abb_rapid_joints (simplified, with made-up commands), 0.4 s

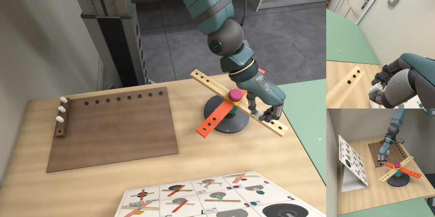R joints -53 72 63 -5 0, 516 619 174, 14 17 -98, 59 77 22, 10, tips 15 31 124, 25 56 126, 7 56 125. Torso joints 820. Base. Camera 774 392 605, -51 -9 -86, -9 99 -5
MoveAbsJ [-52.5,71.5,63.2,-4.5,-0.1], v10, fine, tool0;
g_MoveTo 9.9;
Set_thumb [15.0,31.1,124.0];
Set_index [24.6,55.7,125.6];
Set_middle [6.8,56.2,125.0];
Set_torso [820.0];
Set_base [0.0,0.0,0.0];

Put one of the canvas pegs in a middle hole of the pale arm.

MoveAbsJ [-55.4,86.7,36.7,6.3,0.3], v300, fine, tool0;
g_MoveTo 0.0;
Set_thumb [15.9,43.4,120.6];
Set_index [22.4,50.1,123.2];
Set_middle [6.3,50.9,122.7];
Set_base [0.1,0.0,0.0];
